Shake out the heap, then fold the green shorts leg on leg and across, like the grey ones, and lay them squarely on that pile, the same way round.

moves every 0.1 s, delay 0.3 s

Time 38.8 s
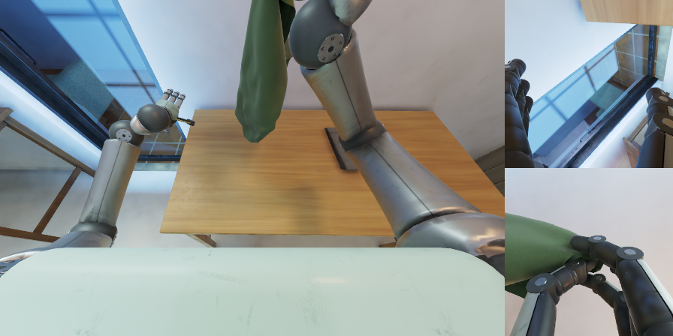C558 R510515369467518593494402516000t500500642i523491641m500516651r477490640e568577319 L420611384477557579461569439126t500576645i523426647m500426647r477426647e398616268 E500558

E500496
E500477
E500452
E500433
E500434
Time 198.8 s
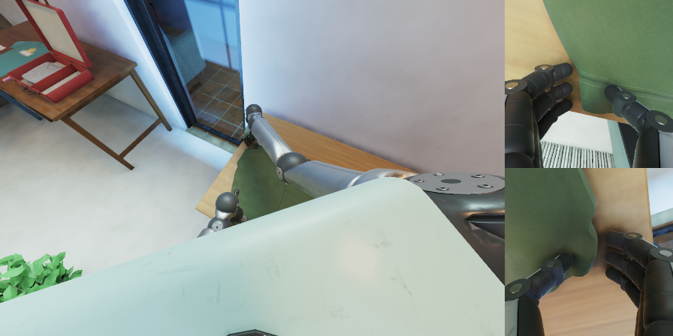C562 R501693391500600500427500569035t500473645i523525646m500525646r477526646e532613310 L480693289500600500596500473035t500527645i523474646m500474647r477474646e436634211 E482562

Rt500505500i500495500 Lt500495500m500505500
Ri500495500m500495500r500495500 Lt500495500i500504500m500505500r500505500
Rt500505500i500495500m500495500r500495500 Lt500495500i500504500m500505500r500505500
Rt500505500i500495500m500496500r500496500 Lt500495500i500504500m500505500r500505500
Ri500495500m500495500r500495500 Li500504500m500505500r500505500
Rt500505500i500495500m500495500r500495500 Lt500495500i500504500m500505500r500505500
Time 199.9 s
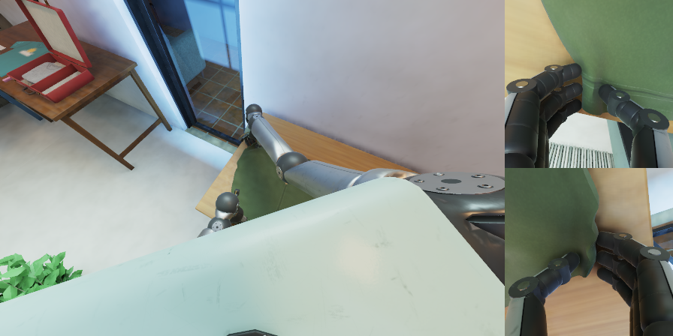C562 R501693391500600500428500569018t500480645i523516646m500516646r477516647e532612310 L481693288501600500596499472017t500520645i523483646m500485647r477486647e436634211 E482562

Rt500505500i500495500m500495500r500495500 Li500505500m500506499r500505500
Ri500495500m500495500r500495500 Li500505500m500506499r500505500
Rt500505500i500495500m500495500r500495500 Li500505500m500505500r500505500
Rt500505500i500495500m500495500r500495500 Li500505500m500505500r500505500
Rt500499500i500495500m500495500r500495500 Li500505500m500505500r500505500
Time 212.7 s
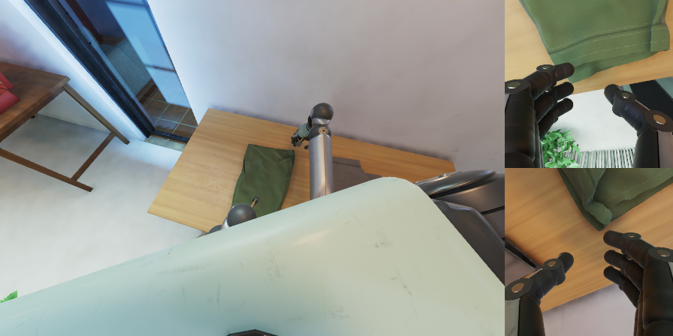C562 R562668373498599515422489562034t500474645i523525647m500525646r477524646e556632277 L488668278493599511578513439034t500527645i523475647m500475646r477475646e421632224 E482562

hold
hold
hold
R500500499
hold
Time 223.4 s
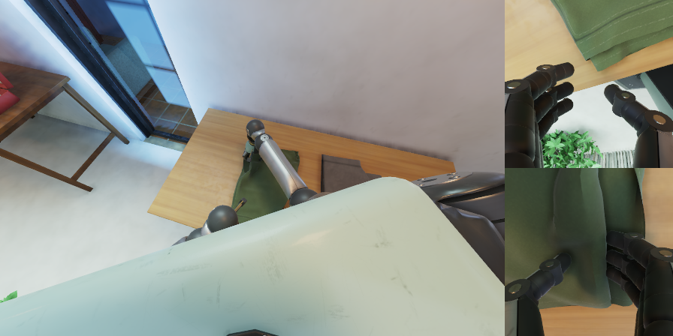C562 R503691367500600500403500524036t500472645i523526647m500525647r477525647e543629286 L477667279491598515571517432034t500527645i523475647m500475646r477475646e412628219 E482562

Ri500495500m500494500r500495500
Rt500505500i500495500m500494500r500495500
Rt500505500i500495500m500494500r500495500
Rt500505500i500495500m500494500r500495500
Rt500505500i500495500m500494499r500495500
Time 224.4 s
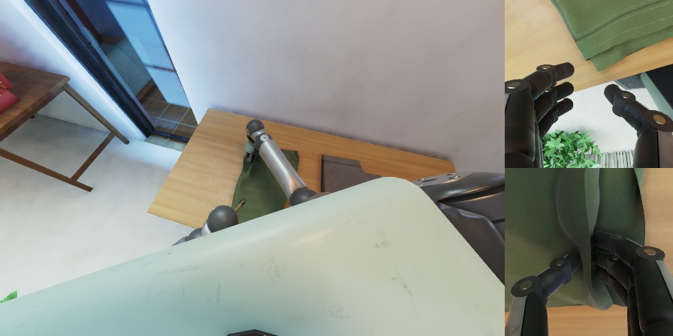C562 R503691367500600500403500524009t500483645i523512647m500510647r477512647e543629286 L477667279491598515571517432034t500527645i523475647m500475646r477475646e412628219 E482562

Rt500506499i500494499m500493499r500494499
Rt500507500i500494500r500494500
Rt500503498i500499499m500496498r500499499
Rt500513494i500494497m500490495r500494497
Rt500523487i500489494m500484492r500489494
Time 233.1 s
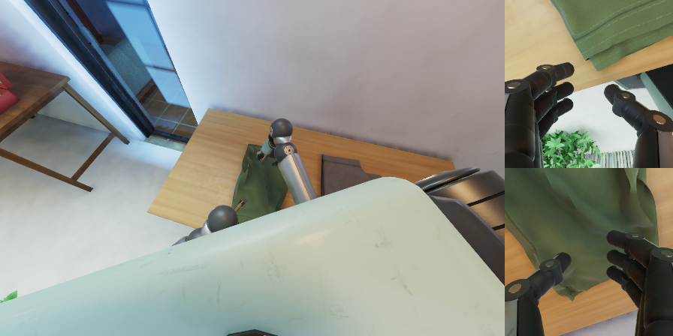C562 R521665347491599508418488556040t500471645i523528647m500528647r477528647e554635262 L477667279491598515571517432034t500527645i523475647m500475646r477475646e411628219 E482562

R538499471501505502500
R540500469501506501500
R542500469500506501500
R541501470500505501500e493492471
R526501481
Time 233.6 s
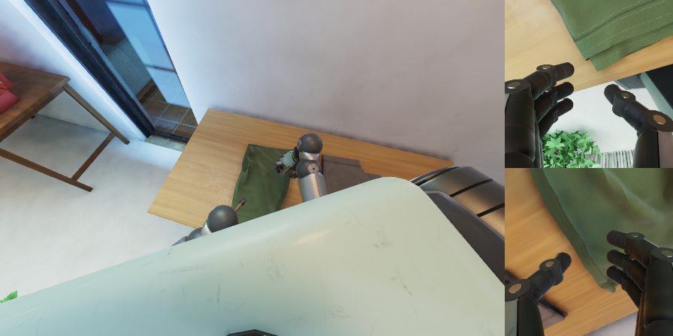C562 R541664332488599511425484564040t500471645i523528647m500528647r477528647e555634242 L477667279491598515571517432034t500527645i523475647m500475646r477475646e411628219 E482562

R510501493500501499500
hold
hold
hold
Re508501501
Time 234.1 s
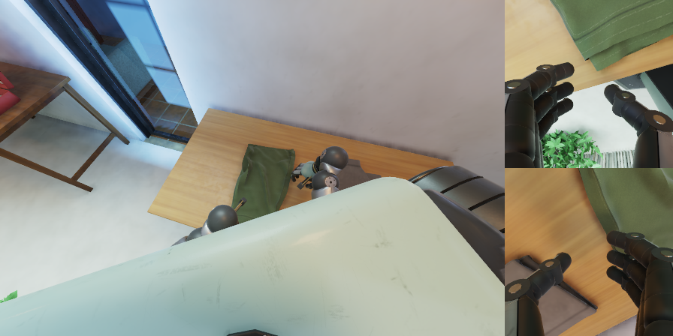C562 R554664322487598512429482568040t500471645i523528647m500528647r477528647e551630230 L477667280491598515571517432034t500527645i523475647m500475646r477475646e411628219 E482562

Re512501501
hold
hold
hold
B500501498
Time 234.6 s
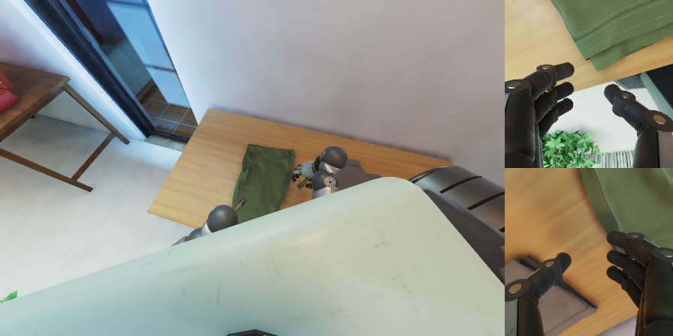C562 R555664322488599512429483568040t500471645i523528647m500528647r477528647e555631230 L477667279491598515571517432034t500527645i523475647m500475646r477475646e412628219 E482562

B498504489
B495510476
B493516463
L499500497 B491521451
B490525440
B489528433
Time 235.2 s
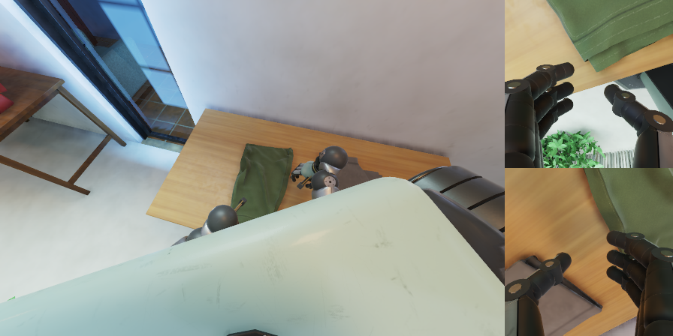C562 R554665322488599512429483568040t500471645i523528647m500528647r477528647e554631229 L477667279491598515571517432034t500527645i523475647m500475646r477475646e411628218 E482562

B489529429
B488530427
B488530429
B489528432
B490525439
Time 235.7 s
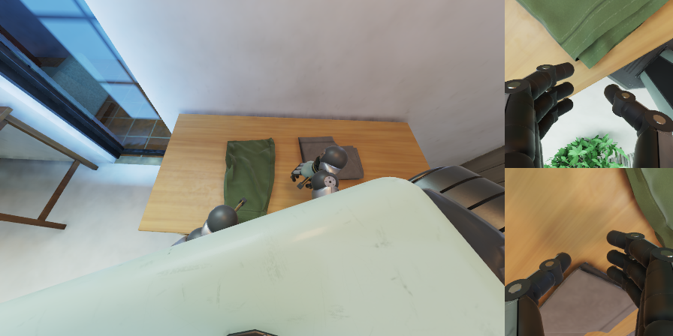C562 R554664323488599512429483568040t500471645i523528647m500528647r477528647e555631230 L477667279491598515571517432034t500527645i523475647m500475646r477475646e411628219 E482562

B491521449
B493516460
B496511473
B498505488
hold
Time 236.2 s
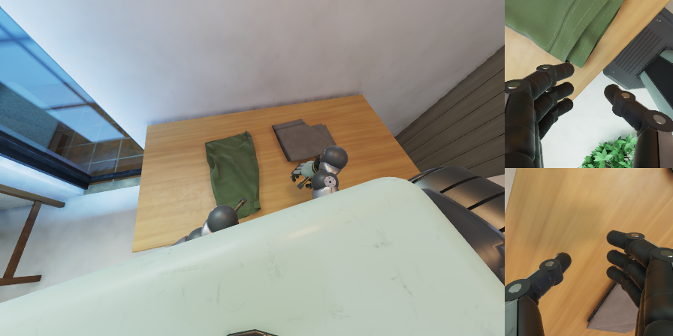C562 R555664323488599512429483568040t500471645i523528647m500528647r477528647e555631231 L477667280491598515571517432034t500527645i523475647m500475646r477475646e412628220 E482562

hold
hold
hold
hold
hold
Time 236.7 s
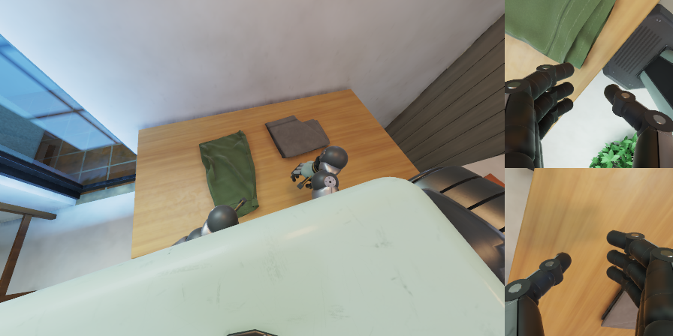C562 R554664322488599512429483568040t500471645i523528647m500528647r477528647e555631230 L477667279491598515571517432034t500527645i523475647m500475646r477475646e412628219 E482562

hold
hold
E505499
E524497
E550494
E568493
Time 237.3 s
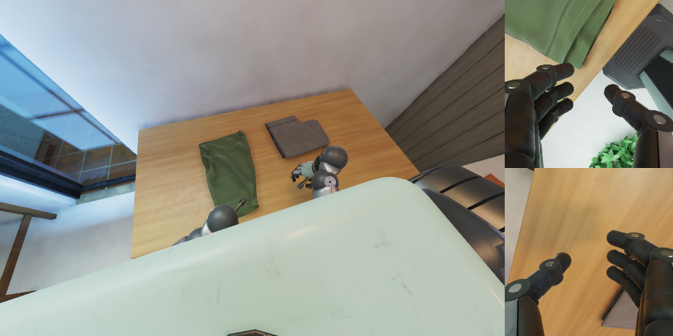C562 R554664322488599512429483568040t500471645i523528647m500528647r477528647e555631230 L477667279491598515571517432034t500527645i523475647m500475646r477475646e411628219 E482562

E564493
E542496
hold
hold
hold
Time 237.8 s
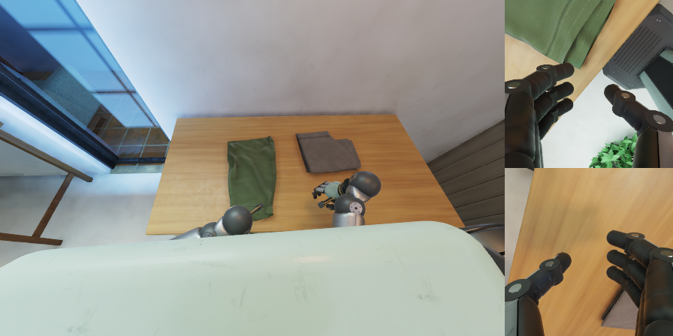C561 R576665305491599515450483585040t500471645i523528647m500528647r477528647e552631215 L490667284495598517551517416034t500527645i523475647m500475646r477475646e411629243 E497560

hold
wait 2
R486505499499506500500t500498500i500502500m500502500r500503500 L497504502499506500500t500502500i500498500m500498500r500498500
R472508499498512501500t500494500i500506500m500506500r500506500 L495508505498512499500t500505500i500494500m500494500r500495500
R467510498497514501500t500493500i500506500m500506500r500506500 L494509506498515499500t500509500i500491500m500491500r500491500
R467510497497514501500 L495508506498515499500t500509500i500491500m500491500r500491500
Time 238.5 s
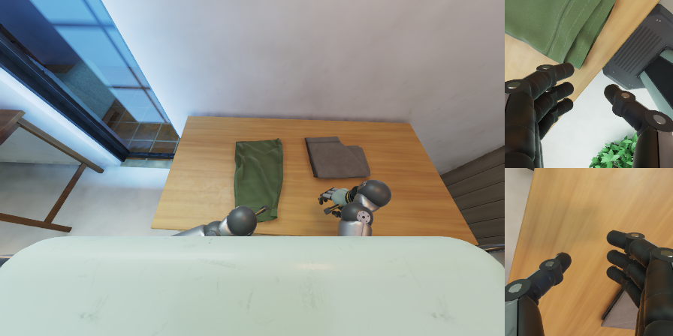C560 R578665301492599515454483587040t500471645i523528647m500528647r477528647e551631213 L492667284496598517546517413034t500527645i523475647m500475646r477475646e411629247 E500560

R468510498497514501500t500497500 L495509507498514499500
R468510499497515501500 L495509507498514499500
R467510499498515501500r500501500 L495509507499515500500
R467510499498514501500 L495508507499515500500
R468510498497514502500 L494508507498514499500
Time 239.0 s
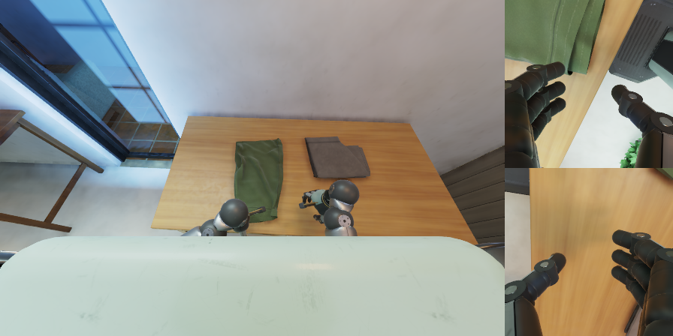C560 R563670301495599511476488596051t500465645i523534647m500534647r477533647e564629207 L489671288501599513524512404051t500535645i523466647m500466647r477466646e413630235 E500560

R468509498497515502500 L495509507498514499500
R468509498497515501500 L495509507499514500500
R467510498497514501500 L495509507499515500500
R467510499497514502500 L495508507498515499500
R468510499497514502500 L494508507498514499500
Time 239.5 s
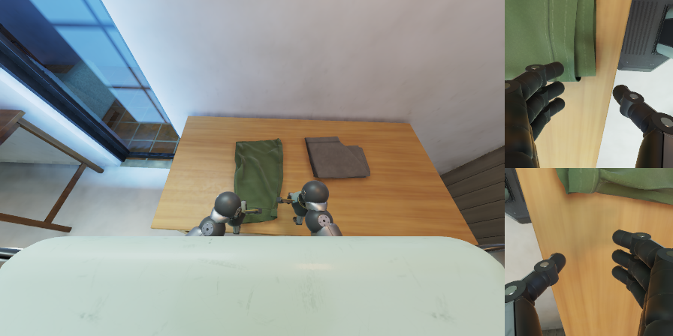C560 R543675300496600506506495600052t500464645i523534647m500534647r477534647e576630213 L486676292506600507494508400054t500537645i523465647m500465646r477465646e422632224 E500560

R467510498497515501500 L494509506498514499500
R470509498498513501500 L495508506498513500500
R482506499499508501500 L497505503499508500500
R494502499 L499502500500503500500
hold
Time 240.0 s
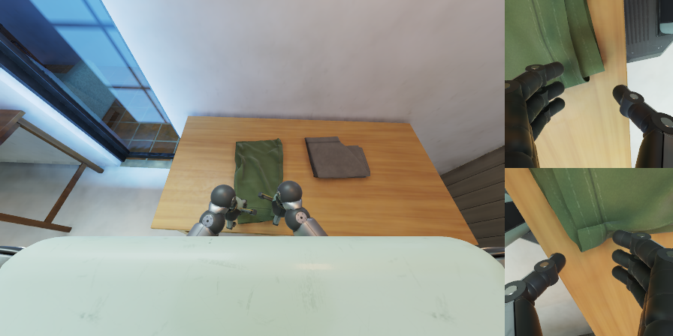C560 R527680299496600501531500595052t500464645i523534647m500534647r477534647e577632223 L484680296509600502470504405054t500537645i523465647m500465646r477465646e434633218 E500560

L500501499
R500502499 L500502500t500502500i500499500m500499500r500499500
R498507498501499501500t500501500i500499500m500499500r500499500 L504507499501499499500t500505500i500495500m500496500r500496500
R497513496502498502500 L508513498502497497500
R497514494503497502500 L508515496503497496500
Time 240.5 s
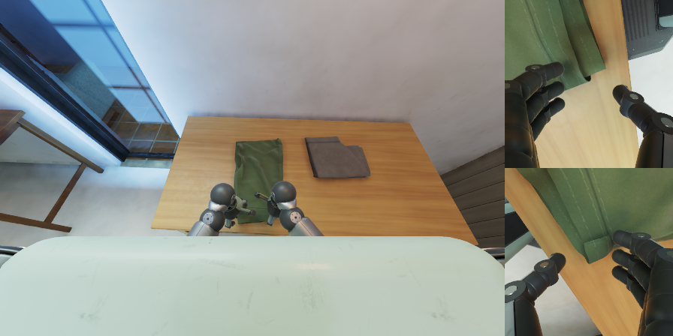C560 R522681299495600500537502593052t500464645i523534647m500534647r477534647e575633226 L483681297509600500463503407054t500537645i523465647m500465646r477465646e436633217 E500560

R498513494503497501500 L506513496503497496500m500498500r500498500
R499512497503498501500 L505512497502497497500
R499511499502499501500 L503511499501498498500
R500510499 L500510500
R500510499 L500509500
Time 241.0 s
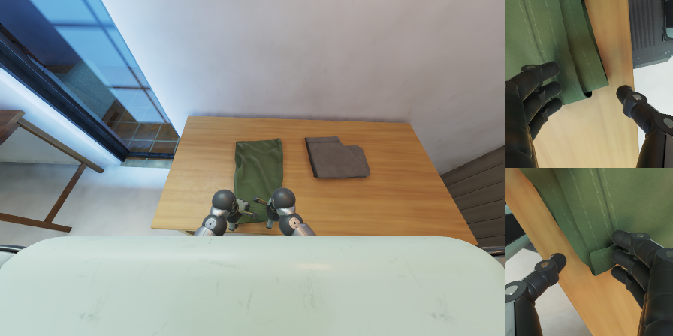C560 R521687297492600504533499594050t500465645i523533647m500533647r477533647e574632220 L487687296514599504468508406062t500541645i523460647m500461646r477461646e439632213 E500560

R499509499 L500508499501500500500
R499507499 L500507499
hold
R501502500 L500502500
hold
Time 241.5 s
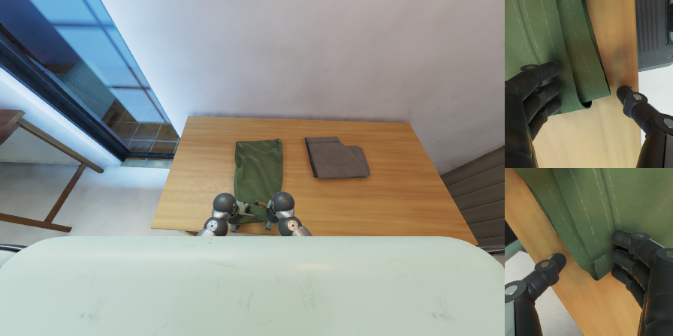C560 R520692297492600505533498594050t500465645i523533647m500533647r477533647e571632217 L487692296515599505469510405063t500541645i523460647m500461646r477461646e442631211 E500560

hold
R500503499 L500502499497501501500
R500504499 L500504500495501502500
Rm500501501
L500502499498500500500
Rm500501501
